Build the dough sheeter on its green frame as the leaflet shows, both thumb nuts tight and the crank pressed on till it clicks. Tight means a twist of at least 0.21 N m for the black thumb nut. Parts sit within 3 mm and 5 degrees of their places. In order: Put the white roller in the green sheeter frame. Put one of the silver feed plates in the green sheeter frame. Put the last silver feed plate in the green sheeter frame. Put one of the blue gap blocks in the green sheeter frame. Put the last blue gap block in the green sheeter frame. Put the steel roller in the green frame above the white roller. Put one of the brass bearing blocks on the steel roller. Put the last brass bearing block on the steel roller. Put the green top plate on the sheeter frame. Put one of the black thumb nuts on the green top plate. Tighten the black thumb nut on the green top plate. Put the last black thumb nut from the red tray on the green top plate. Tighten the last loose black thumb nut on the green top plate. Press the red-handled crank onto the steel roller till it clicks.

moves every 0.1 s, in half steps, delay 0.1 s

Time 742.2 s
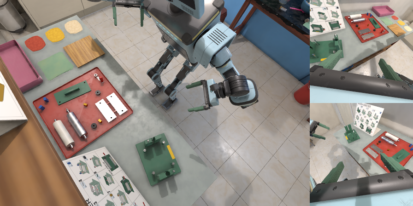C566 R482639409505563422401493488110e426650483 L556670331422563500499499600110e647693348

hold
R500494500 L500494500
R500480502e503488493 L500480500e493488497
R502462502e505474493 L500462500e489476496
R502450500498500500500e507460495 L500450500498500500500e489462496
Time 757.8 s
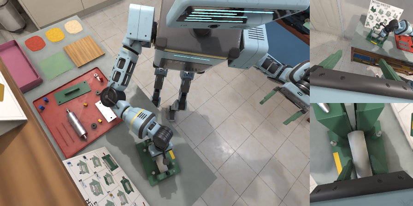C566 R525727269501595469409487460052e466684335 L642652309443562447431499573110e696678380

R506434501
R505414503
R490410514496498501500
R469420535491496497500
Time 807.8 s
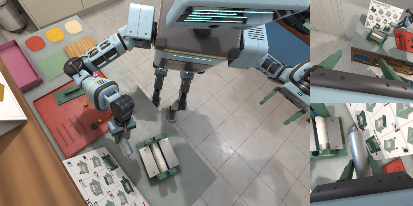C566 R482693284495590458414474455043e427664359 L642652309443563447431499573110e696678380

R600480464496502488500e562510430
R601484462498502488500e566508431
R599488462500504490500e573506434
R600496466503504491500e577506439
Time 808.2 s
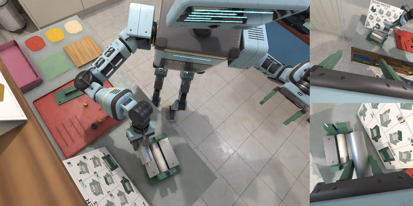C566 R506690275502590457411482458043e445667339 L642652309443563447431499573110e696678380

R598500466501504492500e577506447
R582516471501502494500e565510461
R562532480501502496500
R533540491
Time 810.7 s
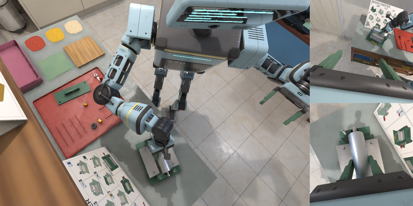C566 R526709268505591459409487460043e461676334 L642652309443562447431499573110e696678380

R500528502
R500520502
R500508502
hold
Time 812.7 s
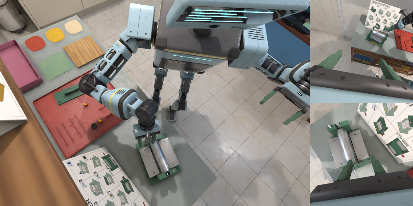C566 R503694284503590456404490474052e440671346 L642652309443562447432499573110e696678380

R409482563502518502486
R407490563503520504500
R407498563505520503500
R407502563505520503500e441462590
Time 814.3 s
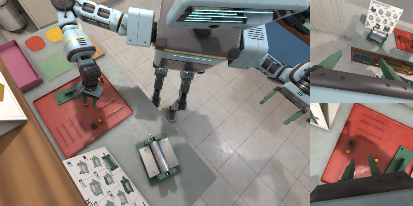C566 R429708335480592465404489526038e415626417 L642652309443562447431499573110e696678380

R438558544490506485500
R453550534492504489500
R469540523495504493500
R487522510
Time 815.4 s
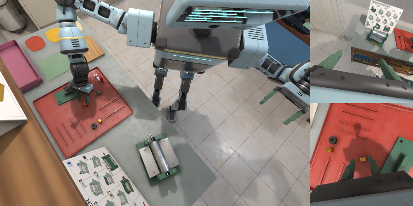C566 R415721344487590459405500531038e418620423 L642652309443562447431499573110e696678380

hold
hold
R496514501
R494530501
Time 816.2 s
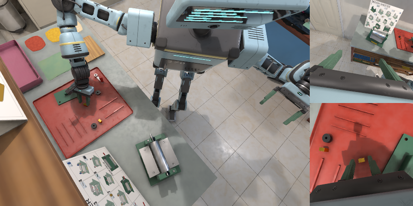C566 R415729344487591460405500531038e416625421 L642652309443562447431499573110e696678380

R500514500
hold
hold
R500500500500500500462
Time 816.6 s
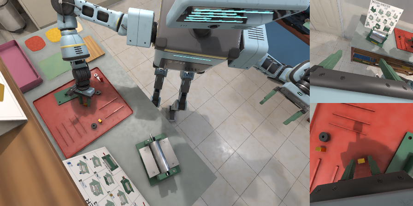C566 R415732344487590460405500531038e416627420 L642652309443562447431499573110e696678380

hold
hold
hold
hold
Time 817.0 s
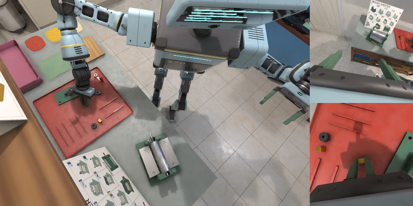C566 R415732344487590460405500531019e416627420 L642652309443562447431499573110e696678380

hold
hold
hold
R498502502
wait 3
R502480500502500500500
R509458494502500502500
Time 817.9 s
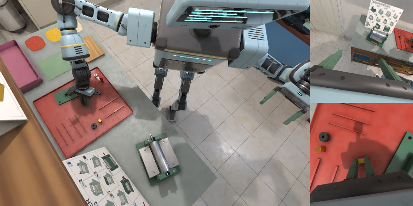C566 R414731345487591460405500531019e416626420 L642652309443562447431499573110e696678380

R532458471503496506500
R557470451506494511500
R571478438508494515500
R577480433508492515500
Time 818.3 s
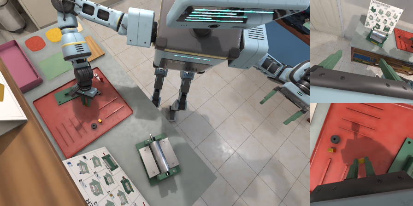C566 R421724339484591462404495529019e415627419 L642652309443562447431499573110e696678380

R579480433506492511500
R580478433503490508500
R580480433501488504500
R582480430500484500500
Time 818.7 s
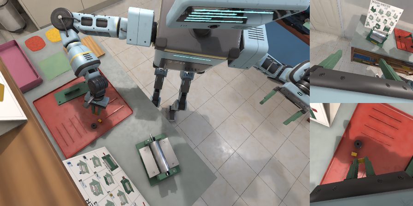C566 R441719323478591465403485521019e412647400 L642652309443562447431499573110e696678380

R582480430497484496500
R582480430495484497500e516552421
R582482432495482497500
R584480430495482495500
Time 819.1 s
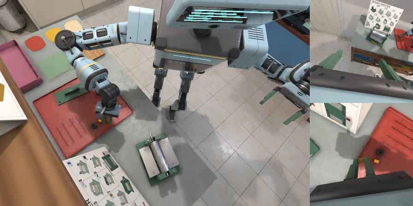C566 R457715310484591462401487511019e415657387 L642652309443562447431499573110e696678380

R584482432497484494500
R582480432497484496500
R582480432497484496500
R584480432495484497500
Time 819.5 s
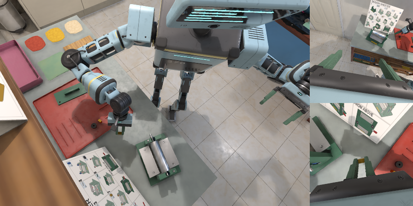C566 R475711295492591459400490498019e423666369 L642652309443563447431499573110e696678380

R584480432495484497500e552512421
R584480432495484497500
R582480432497484496500
R582480432498484498500
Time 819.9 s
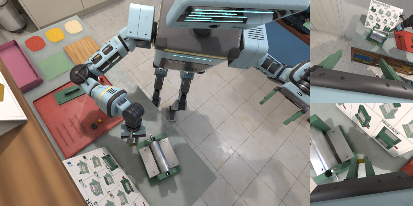C566 R494707280499590456401493486019e435669351 L642652309443563447431499573110e696678380

R582480432498484498500
R585480434499484496500
R585480434501482496500
R585480434503482495500
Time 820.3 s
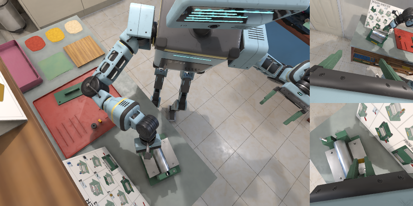C566 R512703265506590456403494475019e450669337 L642652309443563447431499573110e696678380

R581482437503482495500
R576486441503484493500
R556500457501488496500
R530516475500494498500
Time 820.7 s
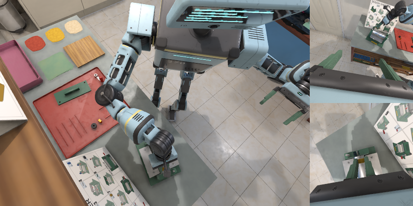C566 R530699252515591460408499462019e468666326 L642652309443563447431499573110e696678380

R511516490
hold
hold
hold
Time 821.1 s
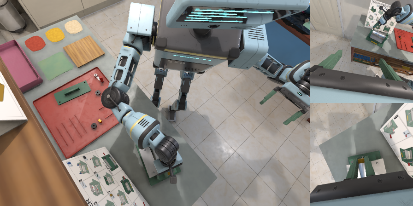C566 R534701249517590461409499459019e473666325 L642652309443562447431499573110e696678380

R500504498502500500500
R499510496
R500512498
R498512500
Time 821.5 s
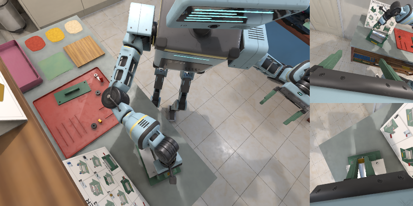C566 R534702248517591462409500459019e473666325 L642652309443562447431499573110e696678380

R498512500
R500514500
R500510500
R500504500
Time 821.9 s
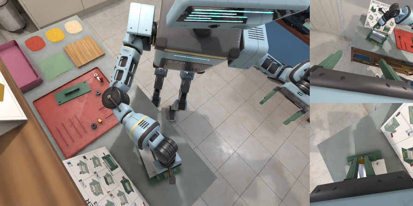C566 R534705248517591462409500459019e473667325 L642652309443562447431499573110e696678380

hold
hold
R500500500500500500514
R500500500500500500507
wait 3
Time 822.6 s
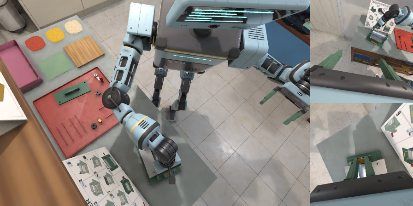C566 R534706248517591462409500459026e473668325 L642652309443562447431499573110e696678380

hold
R498488500500502500500
R496464503
R480462515498508500500
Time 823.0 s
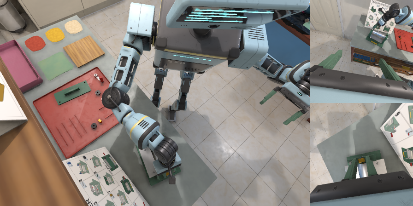C566 R534702248517591461408500460026e473666325 L642652309443562447431499573110e696678380

R449484536496518501500
R424508555496526501500
R414516560496528499500
R417518562498528498500
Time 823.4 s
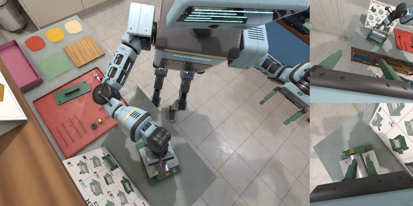C566 R522701257511590457404499473026e462668329 L642652309443562447432499573110e696678380

R419520563500528498500
R419520563502528498500
R417520564501528496500
R417520564503528495512e433498565
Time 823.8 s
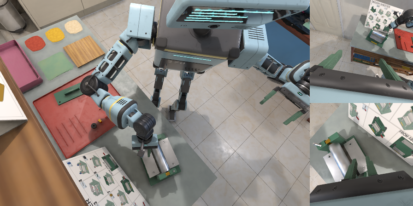C566 R504705270503589455400501494026e446672341 L642652309443562447431499573110e696678380

R417520564504526497500
R417520564504526497500
R419520563504528497500
R417520564504528497500
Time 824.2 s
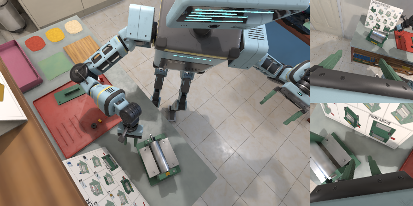C566 R484710286496590456402504518038e429671360 L642652309443562447432499573110e696678380

R419520563502526498500
R419520563502528498500
R419518563502528500500
R417518564504528501500
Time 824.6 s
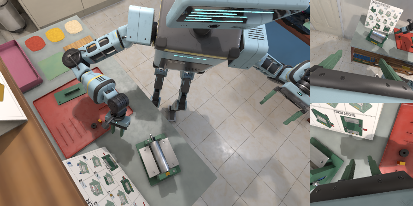C566 R468714298489590459407505535038e421667374 L642652309443562447432499573110e696678380

R417520564504530501500
R419520563503530504500
R419518563503530506500
R431518553503524504500
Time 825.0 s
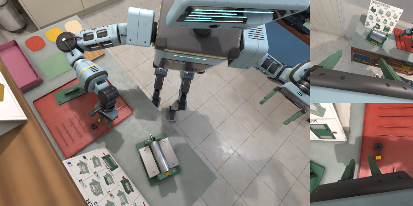C566 R447718314477591465418502558038e414655393 L642652309443562447431499573110e696678380

R451520538502518502500
R473516522502510502500
R489508508500504502500
hold
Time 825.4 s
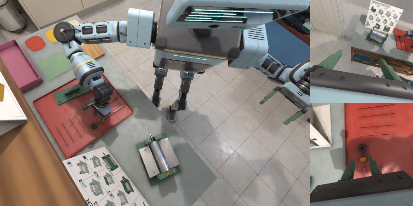C566 R440721319473591468424500564038e413651398 L642652309443562447431499573110e696678380

hold
hold
R500514502500496500500
R500528502500494500500
R500536502
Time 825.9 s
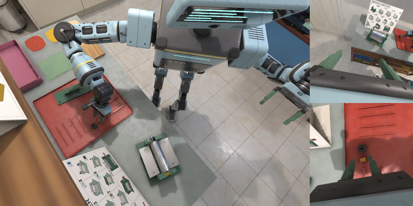C566 R440722319473591467423500564038e413651398 L642652309443562447431499573110e696678380

R500534500500498500500
R498532502
R500526500
R502516500
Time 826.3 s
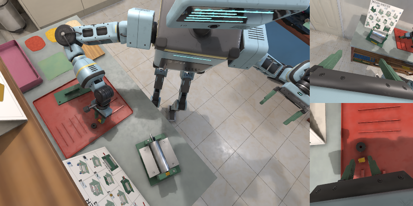C566 R440730319474591467422500562038e413654397 L642652309443562447431499573110e696678380

hold
hold
R498498500500500500462
hold
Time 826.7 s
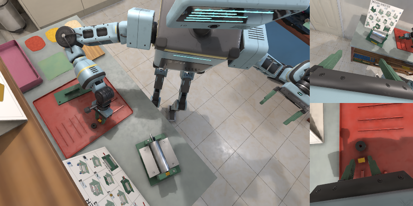C566 R440732319474591467422500562038e413655397 L642652309443562447431499573110e696678380

R500500500
hold
hold
hold
R502476500
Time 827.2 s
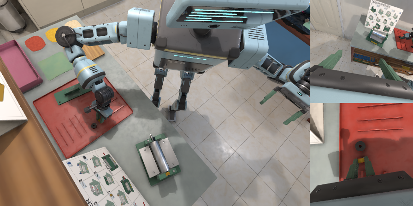C566 R440732319474591467422500562019e413655397 L642652309443562447431499573110e696678380

R510450496500496500500
R532434485500486500500
R557432475502476500500
R574430466502468500500e504514463
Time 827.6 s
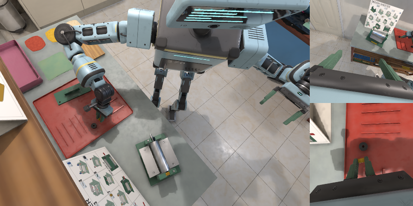C566 R443723318476591466419500558019e413653397 L642652309443562447431499573110e696678380

R583432463500466500500e506518450
R589438462500464500500
R593446463502462502500
R595452461500462502500
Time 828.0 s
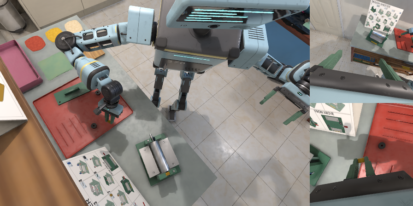C566 R464707310486591461406500533019e416659382 L642652309443562447431499573110e696678380

R597456458498462502500
R601462458498460502500
R603468457500460502500
R603476457500460502500e555514410
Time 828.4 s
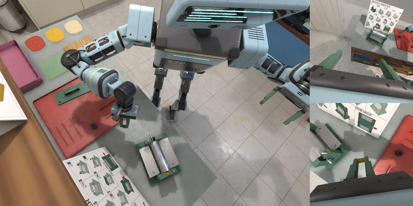C566 R483699302495591459400498507019e423665367 L642652309443563447431499573110e696678380

R605484457498458502500e556510418
R607496459500456498500e556514430
R602510464501458494500e554516445
R571522475499470494500
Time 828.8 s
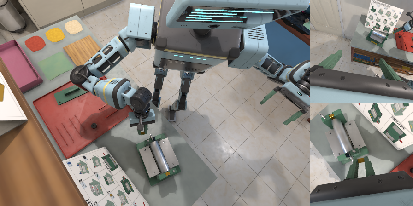C566 R509696292509591460404497472019e439669346 L642652309443563447431499573110e696678380

R540530486499482496500
R515522496499492496500
R504508499500498498500
hold
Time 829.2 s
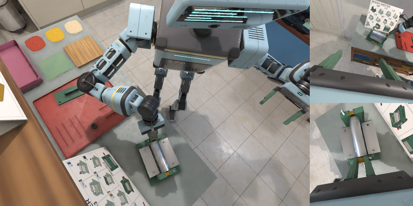C566 R517700289516591462408500460019e442671345 L642652309443563447431499573110e696678380

hold
R498508500
R498514500
R500514500
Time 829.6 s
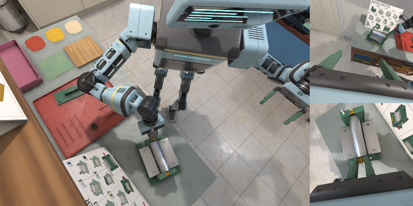C566 R516701289517591462408500460019e442672345 L642652309443562447431499573110e696678380

R500510500
R500508500
R500510500
R500514500
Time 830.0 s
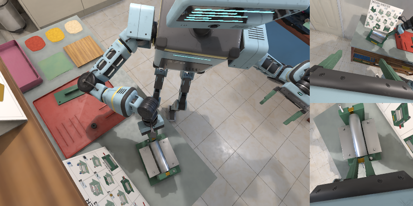C566 R517704289517591461408500460019e442673346 L642652309443562447431499573110e696678380

R500512500
R500508500
hold
hold
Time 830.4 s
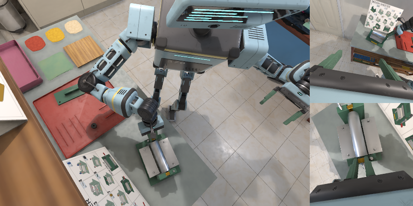C566 R517706289516591461408500460019e442674346 L642652309443562447431499573110e696678380

hold
R498500500500500500514
R498500500500500500507
R500500500
hold
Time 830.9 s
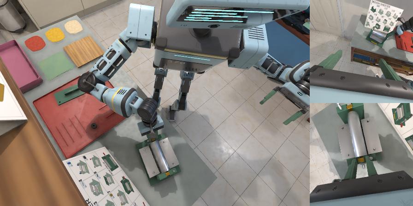C566 R516706289517591461408500460026e442674347 L642652309443562447431499573110e696678380

R498486500
R496464501
R476462514500506502500
R439482534501518506500
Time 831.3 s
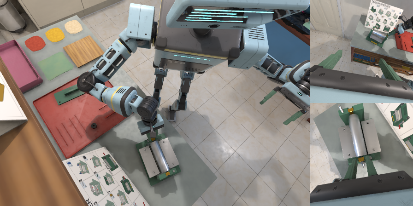C566 R514701290515591461408499462026e440672346 L642652309443562447431499573110e696678380

R413502550501526508500
R405510555499528508500
R405514555499526508500
R405514553501526508500
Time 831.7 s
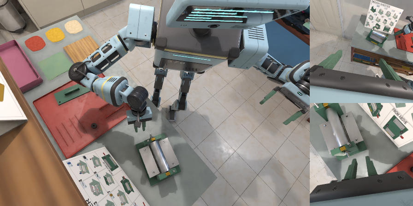C566 R497702300504591459402494479026e431670357 L642652309443562447432499573110e696678380

R405514551503528506500e448464583
R403514552503530506500e451456587
R403514552501528504510
R403514550501528504500
